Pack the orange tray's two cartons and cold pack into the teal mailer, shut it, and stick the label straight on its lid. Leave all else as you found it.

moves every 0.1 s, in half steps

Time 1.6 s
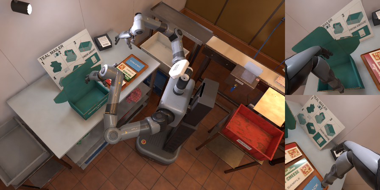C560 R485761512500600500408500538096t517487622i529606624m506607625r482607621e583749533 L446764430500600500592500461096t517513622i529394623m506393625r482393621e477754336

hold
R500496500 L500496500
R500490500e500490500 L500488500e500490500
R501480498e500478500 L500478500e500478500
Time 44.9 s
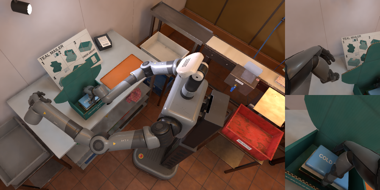C560 R429801419494600497424497565095t517490623i528600625m506602625r483601621e529751451 L376754390521584551580515442040t517481624i526425625m506425625r485424621e467723317

R502478501
R500454500m500502500
R502426501t500502501r500499500
R520420517498500503500t500507501i500495500m500495499r501494500
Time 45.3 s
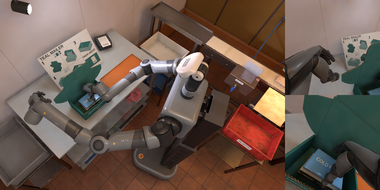C560 R430791419494600498424497565096t517489623i529602625m506605625r482605621e528747454 L376754390522584551580515442040t517481624i526425625m506425625r485424621e467723317

R545432542493500512500t500512501i499490500m500489500r501488500
R564442568488502519500t500513501i499490500m500488500r501488500e576514587
R574446585485502521500t500511500m500488500r501488500e596512592
R574446590485502521500t500511500i499494499m500488500r501488500e606508584
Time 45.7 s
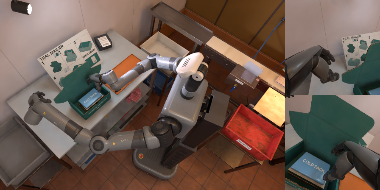C560 R441777431482598490425493566072t517503624i528591625m506592625r483591621e543749470 L376754390522583551580515442040t517481624i526425625m506425625r485424621e467723317

R568442591484502523500t500511499i499491499m500488500r501488500e609500574
R557438591484502523500t500511500i499490500m500488500r501488500e607490563
R548436590485502521500t500504500i499489500m500495500r500495500
R533438591486502519500t500503500i500495500m500495500r500496500
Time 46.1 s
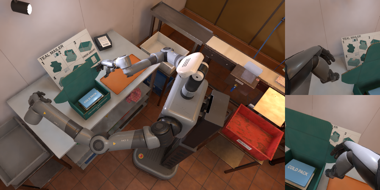C560 R453764451465591479428488568048t517515624i527580625m506579625r485577621e566748484 L376753390522583551580515442040t517481624i526425625m506425625r485424621e467723317

R517446595488502519500t500502500i500495500m500496500
R499462598491502515500t500503500
R483476597491502511500t500503500i500496500m500499500e530478516
R481486573495502509500t500511498i499493499m500497499e513482510
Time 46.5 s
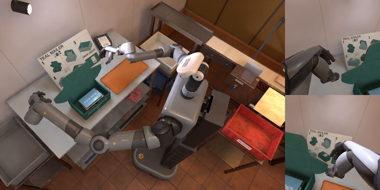C560 R453755472455584472430486570041t517518624i526575625m506575625r485576621e577743489 L376753390521584551580515442040t517481624i526425625m506425625r485424621e467723317

R491492530t500501500i500501500m500500499
R500498504i500502500m500501500
Rm500501501
hold
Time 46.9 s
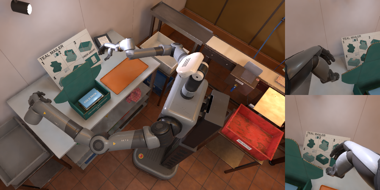C560 R452754476453583472431485571039t517519624i526574625m506575624r485575621e578742490 L376754390521584551580515442040t517481624i526425625m506425625r485424621e467723317

hold
hold
R498502499
R499500497
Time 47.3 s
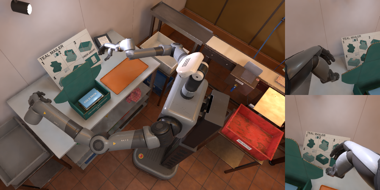C560 R452754476453583472431485571039t517519624i526575625m506575625r485575621e578743490 L376754390521584551580515442040t517481624i526425625m506425625r485424621e467723317

hold
hold
hold
R498510496t500504500i500496500m500496500r500496500 L506508506t500497500i500503500m500503500r500504500
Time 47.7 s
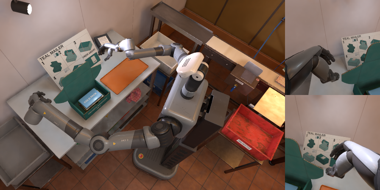C560 R452754475453583472431485571039t517519624i526574625m506575625r485575621e578743490 L376754390521583551580515442040t517481624i526425625m506425625r485424621e467723317

R493524489t500506500i500495500m500494500r500495500 L513520510t500495500i500505500m500505500r500505500
R486540480498502499500i500495500r500495500 L521538515m500505500r500505500
R482552475t500505500i500495500m500495500r500495500 L527550521t500496500i500505500m500505500r500505500
R479556473t500507498i500495499m500497499 L528552524t500496500i500505500m500505500r500505500
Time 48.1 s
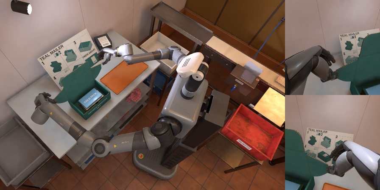C560 R449763471453584472431486571026t517526624i525568625m506568625r485569621e575747487 L381762394521584551580515442029t517476624i526431625m506431625r485431621e469729314

R482552475t500501500i500498500m500497500 L522546521t500496500i500505500m500505500r500505500
R486540480t500503500i500495500m500495500r500495500 L517536518t500496500i500505500m500505500r500505500
R490528487r500495500 L512524512t500496500i500505500m500505500r500505500
R495516492t500503500i500495500m500495500r500495500 L506512506t499496500i500505500m500505500r500505500
